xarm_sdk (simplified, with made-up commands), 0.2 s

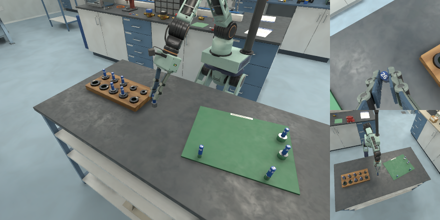R 716 37 153, 47 -7 -88, -14 -99 0, 15. Base. Camera 1169 498 617, -57 -50 -65, -66 75 -1
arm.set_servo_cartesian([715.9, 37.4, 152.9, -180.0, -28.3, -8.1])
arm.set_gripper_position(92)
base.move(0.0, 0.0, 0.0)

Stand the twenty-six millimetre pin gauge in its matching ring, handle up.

arm.set_servo_cartesian([712.3, -15.1, 150.6, -180.3, -28.1, -8.0])
arm.set_gripper_position(0)
